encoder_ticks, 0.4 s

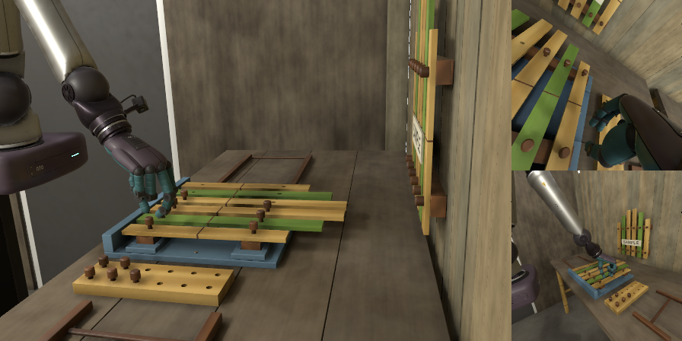R joints 31 22 11 129 0 -7 -7, 455 -123 96, -1 0 -100, 97 -25 -1, 23, tips 15 28 124, 24 66 125, 6 66 125, -10 40 66, -21 39 60. Torso joints 649. Base. Camera 837 -834 362, -25 93 -26, 97 25 -5
2395,2302,2169,3511,2044,1970,1966,23,15,28,124,24,66,125,6,66,125,-10,40,66,-21,39,60,649,0,0,2048

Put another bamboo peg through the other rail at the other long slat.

2450,2367,2103,3405,2060,2003,1989,23,15,28,124,24,66,125,7,66,125,-10,40,66,-21,40,59,649,0,0,2048
